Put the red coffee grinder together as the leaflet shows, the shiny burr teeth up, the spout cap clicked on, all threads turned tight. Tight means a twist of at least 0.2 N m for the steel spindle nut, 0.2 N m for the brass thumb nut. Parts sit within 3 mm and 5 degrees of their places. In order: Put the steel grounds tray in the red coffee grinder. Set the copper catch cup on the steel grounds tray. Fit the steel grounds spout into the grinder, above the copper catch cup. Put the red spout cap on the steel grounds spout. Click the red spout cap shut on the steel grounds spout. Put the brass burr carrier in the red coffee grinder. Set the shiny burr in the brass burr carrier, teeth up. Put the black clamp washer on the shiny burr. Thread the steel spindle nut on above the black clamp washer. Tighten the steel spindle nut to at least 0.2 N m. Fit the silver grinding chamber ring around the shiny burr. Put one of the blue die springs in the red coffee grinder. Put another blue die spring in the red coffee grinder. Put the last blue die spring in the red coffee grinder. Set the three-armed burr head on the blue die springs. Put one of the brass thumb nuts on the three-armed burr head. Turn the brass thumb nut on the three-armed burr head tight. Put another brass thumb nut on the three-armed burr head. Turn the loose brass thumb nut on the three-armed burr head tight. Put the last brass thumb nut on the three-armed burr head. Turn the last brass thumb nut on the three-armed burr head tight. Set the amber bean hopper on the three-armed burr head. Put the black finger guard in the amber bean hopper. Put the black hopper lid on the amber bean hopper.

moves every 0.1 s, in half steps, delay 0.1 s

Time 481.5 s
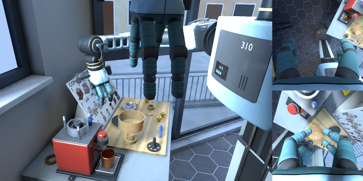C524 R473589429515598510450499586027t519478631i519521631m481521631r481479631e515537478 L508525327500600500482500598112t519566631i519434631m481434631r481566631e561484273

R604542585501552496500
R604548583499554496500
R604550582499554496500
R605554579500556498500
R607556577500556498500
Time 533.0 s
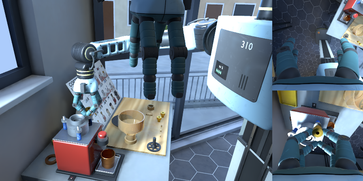C524 R457595412499599490599500489018t518483631i519517631m481505627r481494627e512539472 L508525327500600500482500598112t519566631i519434631m481434631r481566631e561483273

R484498513500652500500
R489498516500652500500m500490494
R491498518500652500500
R496500521500652502500t500511496i500482493m500492496r500508496
R502500522500652502500t500504499i500494498m500497499r500503499
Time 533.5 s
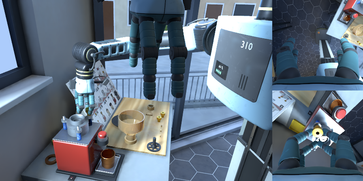C524 R454595415491599496534499406018t518483631i519517631m481506627r481494627e512540473 L508525327500600500482500598112t519566631i519434631m481434631r481566631e561483273

R506500519500644500500t500499500i500501500m500501500r500499500
R505498513500602500500t500497500i500503500m500503500r500497500
R504498507500554500500t500495500i500505500m500505500r500495500e495496495
Rt500494500i500506500m500511502r500489502
Rt500496500i500503500m500512503r500488503
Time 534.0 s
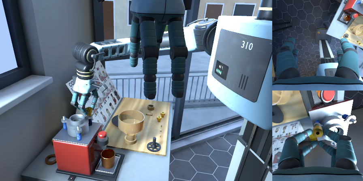C524 R454595418490599504459500409027t518479631i519522631m481510628r481490628e512541472 L508525327500600500482500598112t519566631i519434631m481434631r481566631e561483273

Rt500499500m500511503r500489503
Rm500507502
Rm500504501r500496501
hold
R502500502m500502500r500498500
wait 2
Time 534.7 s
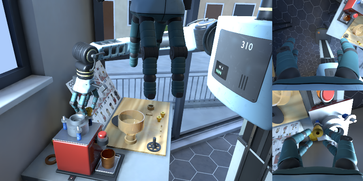C524 R454595418490599504458500409031t518477631i519524631m481523631r481477631e512541472 L508525327500600500482500598112t519566631i519434631m481434631r481566631e561484273

R501494494500452500500
R499488486500402500500
R502486479500364500500
R506488476500350500500
R510494480500348502500
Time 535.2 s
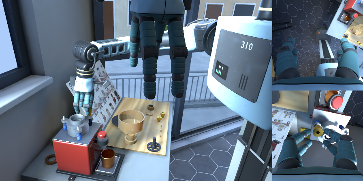C524 R454594416490599499511500401031t518477631i519524631m481524631r481476631e512540473 L508525327500600500482500598112t519566631i519434631m481434631r481566631e561484273

R513496481500348500500
R517498484500348500500
R520498488500346500500
R523498491498346500500
R524498495498348500500
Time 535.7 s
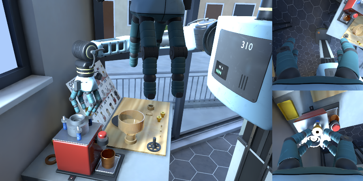C524 R457594412497599490594500467031t518477631i519524631m481524631r481476631e512539473 L508525327500600500482500598112t519566631i519434631m481434631r481566631e561484273

R523498502500348500500
R524500508500348500500
R521500512500346500500
R519500515500348500500e493486493
R514498518500348500500e493484493
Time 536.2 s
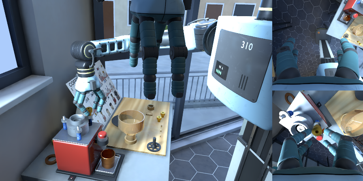C524 R461594414508599493571500570031t518477631i519524631m481524631r481476631e511539472 L508525327500600500482500598112t519566631i519434631m481434631r481566631e561484273

R510498520500348500500e495488495
R504498522500346500500
R500498522500346500500
R496498519500348500500
R493498518500348500500
